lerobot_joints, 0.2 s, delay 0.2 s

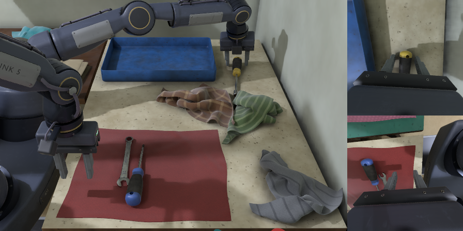R joints -25 10 6 134 -24 49 -42, 272 -111 67, 0 0 -100, -100 -1 0, 44. L joints 17 72 2 14 -36 77 -113, 697 484 21, 13 30 -95, 98 -15 9, 54. Torso joints 400. Base. Camera 483 -653 611, -1 81 -59, 100 1 0
{"right_j1.pos": -24.7, "right_j2.pos": 10.1, "right_j3.pos": 6.4, "right_j4.pos": 133.5, "right_j5.pos": -24.1, "right_j6.pos": 49.5, "right_j7.pos": -41.5, "right_grip.pos": 40, "left_j1.pos": 16.9, "left_j2.pos": 71.7, "left_j3.pos": 2.2, "left_j4.pos": 13.5, "left_j5.pos": -36.0, "left_j6.pos": 76.7, "left_j7.pos": -112.9, "left_grip.pos": 49, "t1.pos": 400.1, "forward.pos": 0.0, "left.pos": 0.0, "turn_left.pos": 0.0}

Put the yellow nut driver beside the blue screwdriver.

{"right_j1.pos": -24.7, "right_j2.pos": 10.1, "right_j3.pos": 6.4, "right_j4.pos": 133.5, "right_j5.pos": -24.1, "right_j6.pos": 49.5, "right_j7.pos": -41.5, "right_grip.pos": 40, "left_j1.pos": 16.9, "left_j2.pos": 71.5, "left_j3.pos": 2.2, "left_j4.pos": 13.8, "left_j5.pos": -36.0, "left_j6.pos": 76.7, "left_j7.pos": -112.9, "left_grip.pos": 0, "t1.pos": 400.1, "forward.pos": 0.0, "left.pos": 0.0, "turn_left.pos": 0.0}
